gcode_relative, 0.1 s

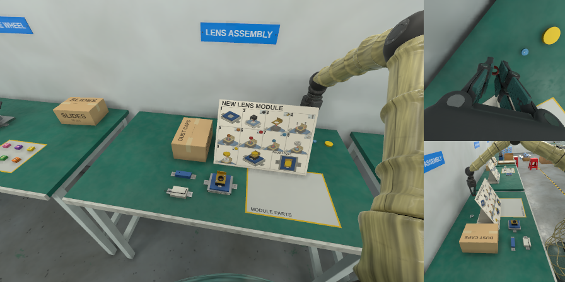R 806 -697 91, 1 1 -100, -100 -10 -1, 14. Base. Camera 132 -22 667, 73 -19 -65, -25 -97 0

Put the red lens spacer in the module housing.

G91 G1 X0.5 Y-0.1 Z27.8 A0.5 B-0.3 C-0.5 S0.2
